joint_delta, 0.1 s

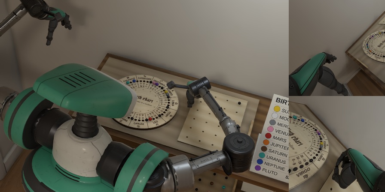R joints 102 41 -97 93 71 -51 33, 615 -92 48, 0 0 -100, 90 45 0, 1, tips 17 34 106, 19 56 108, 7 44 66, -10 41 60, -22 41 54. L joints 100 93 -53 116 91 -88 23, 431 397 286, 0 1 -100, -100 0 0, 96, tips 15 12 123, 21 -106 124, 4 -106 125, -13 -107 122, -28 -104 102. Torso joints 190. Base. Camera -614 -561 1414, 61 33 -72, 53 -85 5

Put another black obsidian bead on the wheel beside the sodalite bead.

R494413505453499501504499t500502499i501498498m500500500r500500500l500500500 L500501500500501501500500 B500500500
